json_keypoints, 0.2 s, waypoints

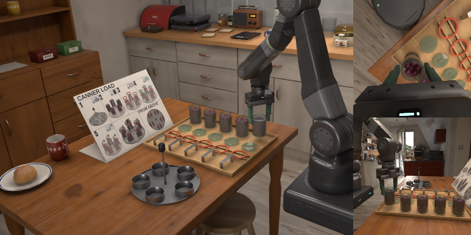R 429 -182 866, 0 1 -100, 57 82 0, 65. Base. Camera -292 1112 1536, 62 -68 -40, -76 -65 -8
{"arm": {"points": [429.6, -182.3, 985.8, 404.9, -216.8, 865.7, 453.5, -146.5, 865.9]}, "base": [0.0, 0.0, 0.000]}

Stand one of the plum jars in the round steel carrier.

{"arm": {"points": [430.2, -140.8, 1012.9, 408.4, -171.2, 892.8, 451.4, -109.2, 893.0]}, "base": [-0.1, -0.1, 0.000]}
